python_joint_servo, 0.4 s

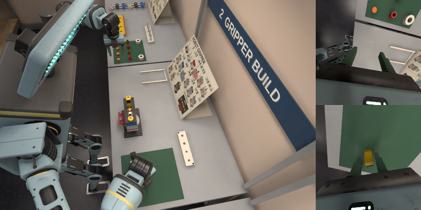R joints 110 73 -102 124 -98 78 111, 385 -340 48, 0 1 -100, 86 52 0, 36. L joints 128 89 -97 132 -84 96 -47, 328 398 169, 1 -1 -100, 100 0 1, 64. Torso joints 448. Base. Camera 384 -565 971, 13 56 -82, 98 -18 3
right.servo_j([1.916, 1.267, -1.789, 2.162, -1.715, 1.365, 1.939])
right.gripper.move(0.036)
left.servo_j([2.227, 1.561, -1.687, 2.300, -1.459, 1.683, -0.827])
left.gripper.move(0.064)
torso.move(0.448)
base.move(0.000, 0.000, 0.000)

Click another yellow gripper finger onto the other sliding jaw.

right.servo_j([1.894, 1.261, -1.796, 2.155, -1.738, 1.344, 1.942])
